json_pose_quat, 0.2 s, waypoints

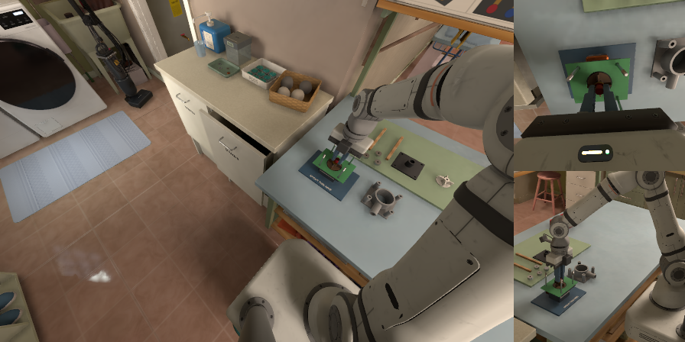R 442 253 102, -1 0 -100, 0 -100 0, 14. Base. Camera -25 198 625, 38 36 -85, 69 -72 0
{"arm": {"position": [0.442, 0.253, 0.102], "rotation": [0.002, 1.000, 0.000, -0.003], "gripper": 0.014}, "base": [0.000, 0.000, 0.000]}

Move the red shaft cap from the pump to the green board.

{"arm": {"position": [0.442, 0.253, 0.113], "rotation": [0.000, 1.000, 0.000, -0.002], "gripper": 0.009}}
